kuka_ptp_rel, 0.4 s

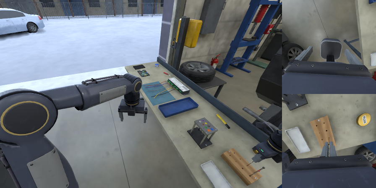R joints 34 13 -10 96 -14 58 -52, 334 -517 116, 0 1 -100, 24 -97 -1, 4. L joints -25 25 3 91 -19 75 34, 438 80 216, 0 0 -100, 0 -100 0, 110. Torso joints 479. Base. Camera 58 6 686, 78 7 -62, 9 -100 0

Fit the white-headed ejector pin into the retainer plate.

R: PTP_REL {A1 -0.46, A2 -0.81, A3 0.11, A4 -0.80, A5 -0.10, A6 1.70, A7 0.20}
R: GRIP(0.0)
